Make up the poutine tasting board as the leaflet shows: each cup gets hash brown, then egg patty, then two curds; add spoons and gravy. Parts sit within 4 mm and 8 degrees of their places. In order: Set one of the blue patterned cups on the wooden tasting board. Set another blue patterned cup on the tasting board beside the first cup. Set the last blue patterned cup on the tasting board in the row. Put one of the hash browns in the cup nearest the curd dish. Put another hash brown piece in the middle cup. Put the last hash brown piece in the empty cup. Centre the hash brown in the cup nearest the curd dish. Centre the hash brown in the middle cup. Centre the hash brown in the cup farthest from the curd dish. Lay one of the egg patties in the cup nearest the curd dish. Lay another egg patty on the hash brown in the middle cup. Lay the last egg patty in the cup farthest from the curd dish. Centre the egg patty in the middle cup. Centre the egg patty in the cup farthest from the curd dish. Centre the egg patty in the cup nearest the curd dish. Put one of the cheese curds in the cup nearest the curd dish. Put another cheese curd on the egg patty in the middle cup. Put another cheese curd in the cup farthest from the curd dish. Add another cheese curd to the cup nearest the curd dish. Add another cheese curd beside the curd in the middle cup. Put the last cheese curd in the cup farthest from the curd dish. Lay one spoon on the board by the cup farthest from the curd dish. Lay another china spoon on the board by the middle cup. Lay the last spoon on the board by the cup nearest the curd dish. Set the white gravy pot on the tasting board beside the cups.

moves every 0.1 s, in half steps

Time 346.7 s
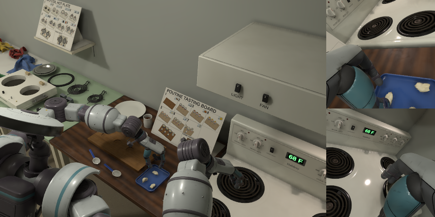C535 R549726448500600500597500524119t521486652i530630654m506630655e496711337 L486791539500599488400499496016t521468653i523416655m509446592e355739591

L498506501502424499500
L498506499502424499500e525504493
L499508498502426499500e539498491
L500506500502430501500e550502485
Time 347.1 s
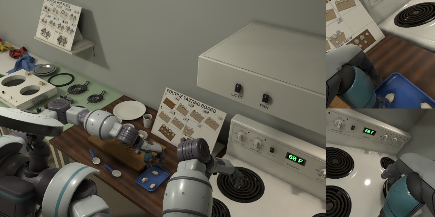C535 R549727448500600500597500524119t521486652i530630654m506630655e496711337 L486792539507599489417500444016t521468653i523416655m509446592e359741589

L499508498502436501500
L499504498502450501500
L499506498502466501500e536502487
L500502500502480501500
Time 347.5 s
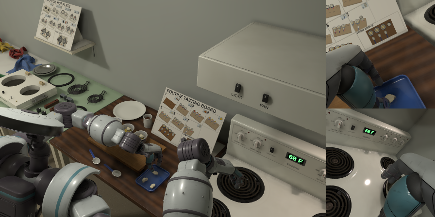C535 R549727448500600500597500524119t521486652i530630654m506630655e496711337 L486792539510599493440500420016t521468653i523416655m509446592e367744586

hold
hold
hold
L496514501501492502500t500497500i500504500
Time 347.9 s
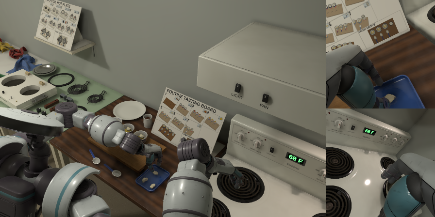C535 R549726448500600500597500524119t521486652i530630654m506630655e496711337 L486793539510599493442500419016t521468653i523416655m509446592e369743586

L494528500501484502500t500498499i500503499
L494536500501482502500m500500499
L496534499501484502500t500498500i500502500m500500501
L498530499501490502500t500499500m500500499
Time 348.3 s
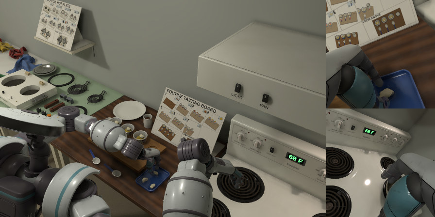C535 R549727448500600500597500524119t521486652i530630654m506630655e496711337 L485800539509599494452499412012t521465653i523419655m509446592e371748584

L498522501m500500499e505506496
L498512501500498500500m500500501
Lm500500501
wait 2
L501504498500500500500t500498501i501504500
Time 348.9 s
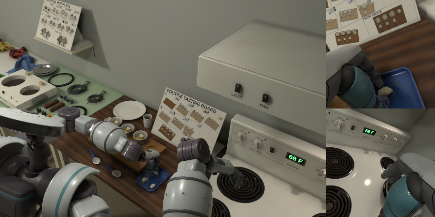C535 R549726448500600500597500524119t521486652i530630654m506630655e496711337 L485802539510599495453500412011t522464653i523420655m509446593e372749584

L501504498502500499500t500497501i501505500
Lt500496500
L499504498500500500500t500499500i500502500
Lt500495499i500504499m500500498
